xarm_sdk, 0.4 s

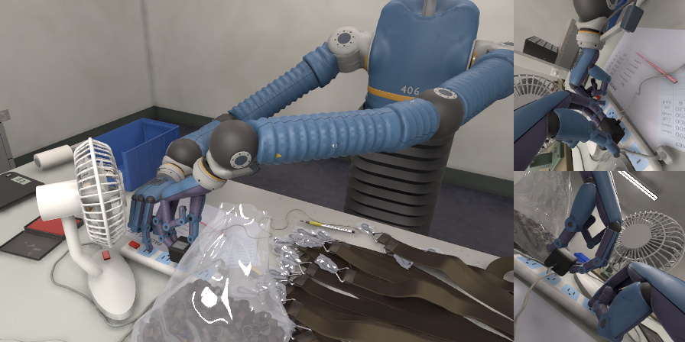R 987 -358 784, 54 17 -83, 84 1 55, 0, tips 22 47 90, 15 42 142, 6 35 80, -9 31 71. L 988 -263 824, 29 7 -95, -4 100 6, 41, tips 14 -11 145, 23 -68 143, 6 -67 143, -9 -36 58. Camera 1455 146 1300, -78 -42 -46, -48 88 2
right.set_servo_cartesian([987.3, -357.6, 784.3, 146.6, -8.2, 95.8])
right.set_gripper_position(0)
right.move_thumb(21.7, 47.1, 90.1)
right.move_index(15.4, 42.0, 142.1)
right.move_middle(6.3, 34.6, 80.4)
right.move_ring(-8.9, 31.0, 71.1)
left.set_servo_cartesian([988.1, -262.6, 824.4, 176.5, 17.2, -178.9])
left.set_gripper_position(299)
left.move_thumb(14.1, -11.4, 144.8)
left.move_index(23.5, -67.6, 142.8)
left.move_middle(6.2, -66.9, 142.9)
left.move_ring(-8.8, -36.0, 57.7)

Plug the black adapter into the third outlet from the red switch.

right.set_servo_cartesian([988.8, -357.7, 775.8, 147.0, -8.2, 95.8])
right.move_thumb(21.7, 47.0, 90.0)
right.move_index(14.3, 45.2, 144.3)
right.move_middle(6.1, 34.4, 80.9)
right.move_ring(-8.9, 31.0, 71.0)
left.set_servo_cartesian([987.5, -261.6, 824.1, 176.5, 17.1, -178.8])
left.set_gripper_position(190)
left.move_thumb(17.0, -50.9, 143.6)
left.move_index(20.4, -45.2, 134.4)
left.move_middle(5.1, -44.7, 133.2)
left.move_ring(-8.8, -36.1, 57.7)
